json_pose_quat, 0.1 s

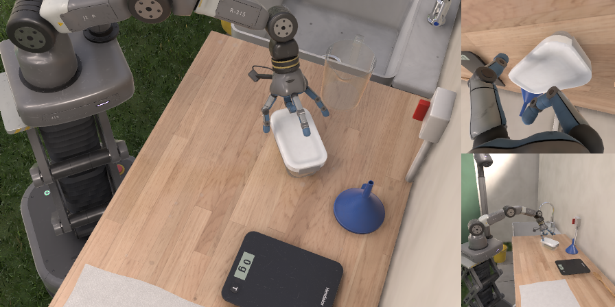R 375 471 99, 51 0 -86, 12 99 7, 126, tips 0 -65 123, -17 0 79, 0 76 122, -95 0 109. Camera 1084 -30 1224, -50 25 -83, 39 92 3
{"arm": {"position": [0.375, 0.471, 0.099], "rotation": [0.263, 0.068, 0.962, 0.020], "gripper": 0.126, "thumb": [0.000, -0.065, 0.123], "index": [-0.017, 0.000, 0.079], "middle": [0.000, 0.076, 0.122], "ring": [-0.095, 0.000, 0.109]}}

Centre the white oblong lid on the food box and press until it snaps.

{"arm": {"position": [0.375, 0.472, 0.129], "rotation": [0.264, 0.068, 0.962, 0.019], "thumb": [0.000, -0.064, 0.123], "index": [-0.018, 0.000, 0.079], "ring": [-0.096, 0.000, 0.109]}}
